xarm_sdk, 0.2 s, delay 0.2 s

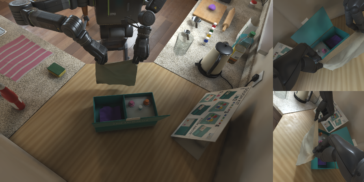R 428 -160 271, 0 0 -100, 42 91 0, 0, tips 15 43 125, 27 48 125, 6 51 126, -10 43 56, -22 42 51. L 444 19 265, -2 -7 -100, -97 23 0, 0, tips 14 -36 125, 22 -49 125, 6 -46 125, -10 -43 56, -22 -42 51. Base. Camera 1045 -199 988, -49 22 -85, 22 97 12
right.set_servo_cartesian([427.7, -160.5, 271.3, 179.9, -0.2, 155.1])
right.set_gripper_position(0)
right.move_thumb(15.4, 43.2, 124.7)
right.move_index(26.9, 48.4, 125.1)
right.move_middle(5.9, 51.3, 126.4)
right.move_ring(-9.9, 42.7, 56.0)
right.move_little(-21.9, 41.8, 50.6)
left.set_servo_cartesian([444.3, 18.6, 264.6, 179.8, -4.4, -103.6])
left.set_gripper_position(0)
left.move_thumb(14.1, -36.3, 125.3)
left.move_index(21.7, -49.3, 125.3)
left.move_middle(6.3, -45.8, 124.9)
left.move_ring(-9.9, -43.3, 55.6)
left.move_little(-22.1, -42.1, 50.6)
base.move(0.0, 0.0, 0.0)

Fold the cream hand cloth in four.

right.set_servo_cartesian([431.0, -157.1, 257.1, 179.8, -0.1, 153.3])
right.move_thumb(19.0, 72.3, 110.8)
right.move_index(19.0, 34.9, 118.8)
right.move_middle(4.3, 35.9, 117.2)
right.move_ring(-10.2, 42.2, 56.2)
right.move_little(-21.4, 41.5, 50.7)
left.set_servo_cartesian([445.9, 22.1, 266.3, 179.8, -0.1, -103.2])
left.move_thumb(18.2, -69.1, 110.4)
left.move_index(19.3, -34.2, 118.4)
left.move_middle(4.2, -32.7, 116.3)
left.move_ring(-10.0, -43.5, 55.6)
left.move_little(-21.5, -41.3, 51.1)
base.move(-0.1, 0.0, 0.0)
